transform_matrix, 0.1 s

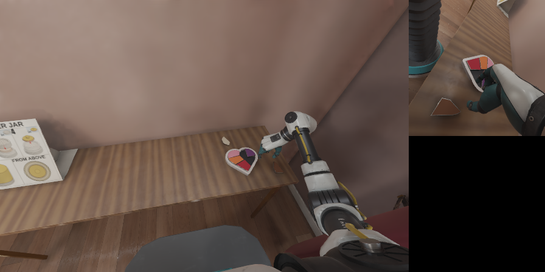R 444 -392 66, -2 -8 -100, 17 98 -8, 34, tips 15 13 125, 15 80 126, 6 44 74, -10 40 66, -21 39 59. Base. Camera 77 -18 691, 66 -11 -75, -17 -99 0
matrix: -0.985 0.172 -0.024 0.444 0.173 0.982 -0.078 -0.392 0.010 -0.081 -0.997 0.066; gripper: 0.034; thumb: 0.015 0.013 0.125; index: 0.015 0.080 0.126; middle: 0.006 0.044 0.074; ring: -0.010 0.040 0.066; little: -0.021 0.039 0.059
base: 0.000 0.000 0.000

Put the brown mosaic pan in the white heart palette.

matrix: -1.000 -0.019 0.000 0.416 -0.019 1.000 -0.003 -0.424 0.000 -0.003 -1.000 0.064; gripper: 0.033; thumb: 0.015 0.016 0.124; index: 0.015 0.077 0.125; middle: 0.005 0.044 0.074; ring: -0.011 0.040 0.066; little: -0.021 0.040 0.059
